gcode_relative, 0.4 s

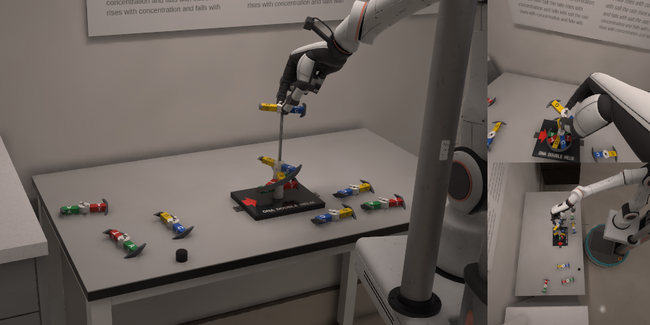R 592 253 268, -4 42 -91, 99 11 1, 9, tips 22 45 176, 22 86 178, 9 64 89, -14 61 80, -31 59 72. Camera -1015 623 794, 91 -16 -38, -16 -99 3

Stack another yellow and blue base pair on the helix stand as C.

G91 G1 X1.0 Y0.2 Z-75.6 A0.0 B0.0 C0.0 S0.0
